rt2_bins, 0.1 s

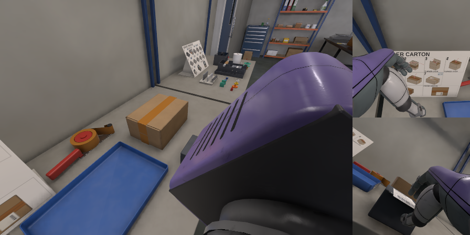R 143 -447 81, 75 1 -66, 66 1 75, 44, tips 15 17 124, 21 76 125, 4 76 125, -12 77 122. L 566 214 385, -9 -50 -86, -93 -26 25, 79, tips 15 0 124, 21 -94 125, 4 -94 125, -12 -94 122. Base. Head -60 37. Camera 129 -75 511, 40 -69 -60, -87 -50 0

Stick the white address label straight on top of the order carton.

0 129 128 128 128 128 128 138 128 128 128 128 128 128 128 128 128 128 128 128 128 128 128 128 128 128 44 128 128 128 128 128 128 128 128 128 128 128 128 128 128 128 128 128
